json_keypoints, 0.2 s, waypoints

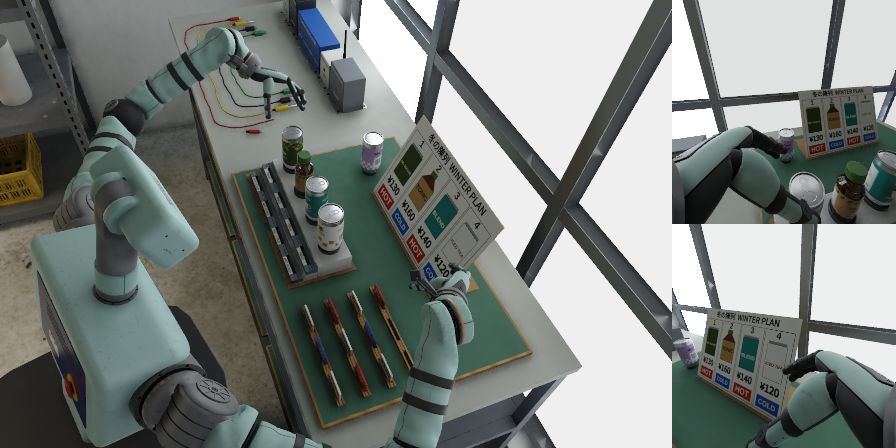R 619 -234 193, 8 71 -70, 99 -11 0, 81, tips 13 -8 104, 18 86 105, 3 86 105. L 622 314 225, -13 -69 -71, -98 19 0, 74, tips 13 5 105, 18 -80 107, 4 -84 106. Base. Camera 84 -592 1089, 39 50 -78, 82 -58 4
{"right": {"points": [609.8, -319.4, 277.5, 569.0, -228.7, 193.6, 669.0, -239.9, 193.2], "thumb": [13.0, -7.6, 104.2], "index": [18.2, 85.9, 105.3], "middle": [3.4, 85.8, 105.5]}, "left": {"points": [638.5, 396.4, 310.0, 576.1, 322.6, 224.7, 668.7, 304.8, 224.4], "thumb": [12.9, 5.1, 104.7], "index": [17.6, -79.9, 106.9], "middle": [3.5, -83.7, 105.5]}, "base": [0.0, 0.0, 0.000]}

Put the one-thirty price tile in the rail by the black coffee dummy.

{"right": {"points": [608.5, -316.1, 279.5, 567.9, -225.8, 195.2, 667.9, -237.0, 195.0], "thumb": [13.1, -7.7, 104.5], "index": [18.1, 85.9, 105.3], "middle": [3.5, 85.7, 105.3]}, "left": {"points": [637.0, 400.1, 309.6, 574.4, 326.1, 224.5, 667.4, 308.3, 224.3], "thumb": [13.0, 5.2, 104.7], "index": [17.9, -83.9, 105.7], "middle": [3.6, -84.0, 105.5]}, "base": [-14.1, 41.5, -0.041]}
